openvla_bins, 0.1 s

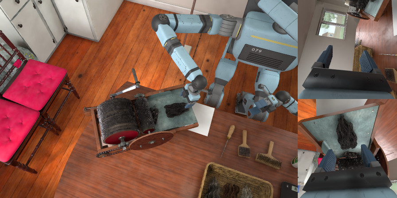R 210 6 1304, -25 51 82, 27 85 -45, 70. L 571 51 1238, -93 34 -16, 2 46 89, 75. Camera 1420, -1 -46 -89

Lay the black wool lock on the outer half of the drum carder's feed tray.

131 125 124 128 126 130 189 128 128 128 128 128 128 203
